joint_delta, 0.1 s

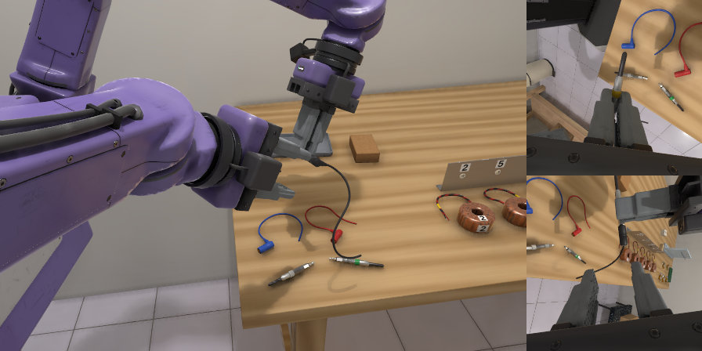R joints 137 20 70 118 63 41 -28, 441 128 232, 55 61 -57, 38 43 82, 40. L joints 156 3 -7 90 51 -107 -44, 460 240 197, -33 -34 -88, 84 32 -44, 9. Torso joints 628. Camera 450 -255 494, -9 81 -57, 100 8 -4

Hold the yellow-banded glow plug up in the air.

R490490496489489496506500 L493475502504554473624491
